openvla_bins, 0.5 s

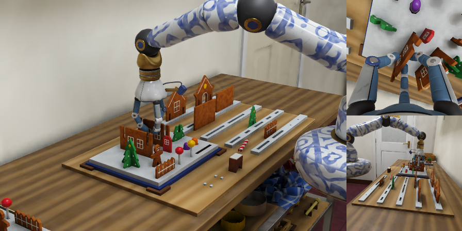R -61 35 1451, 3 94 35, -58 30 -75, 23, tips 0 -20 146, 16 10 146, -16 10 146. Camera 1397, 1 -94 -34

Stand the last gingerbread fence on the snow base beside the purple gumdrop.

140 91 118 127 139 133 62 128 124 129 132 130 128 124 131 128
